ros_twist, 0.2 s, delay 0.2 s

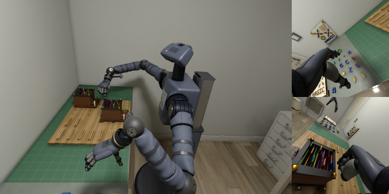R 532 -230 175, 7 28 -96, 25 92 29, 0, tips 21 44 81, 17 49 125, 6 44 74, -10 40 66, -22 39 59. L 406 455 247, 0 0 -100, -100 0 0, 96, tips 15 12 123, 21 -106 124, 4 -106 125, -13 -107 122, -28 -104 102. Base. Camera 306 902 784, -7 -88 -46, -100 4 7

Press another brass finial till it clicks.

right_twist: {linear: {x: -0.003, y: 0.167, z: -0.007}, angular: {x: 0.00, y: 0.00, z: 0.00}}
right_gripper: {position: 0.000}
right_thumb: {thumb_x: 0.000, thumb_y: 0.000, thumb_z: 0.000}
right_index: {index_x: 0.000, index_y: 0.000, index_z: 0.000}
right_middle: {middle_x: 0.000, middle_y: 0.000, middle_z: 0.000}
right_ring: {ring_x: 0.000, ring_y: 0.000, ring_z: 0.000}
right_little: {little_x: 0.000, little_y: 0.000, little_z: 0.000}
left_twist: {linear: {x: 0.000, y: 0.000, z: 0.000}, angular: {x: 0.00, y: 0.00, z: 0.00}}
left_gripper: {position: 0.096}
left_thumb: {thumb_x: 0.000, thumb_y: 0.000, thumb_z: 0.000}
left_index: {index_x: 0.000, index_y: 0.000, index_z: 0.000}
left_middle: {middle_x: 0.000, middle_y: 0.000, middle_z: 0.000}
left_ring: {ring_x: 0.000, ring_y: 0.000, ring_z: 0.000}
left_little: {little_x: 0.000, little_y: 0.000, little_z: 0.000}
cmd_vel: {linear: {x: 0.000, y: 0.000}, angular: {z: 0.00}}
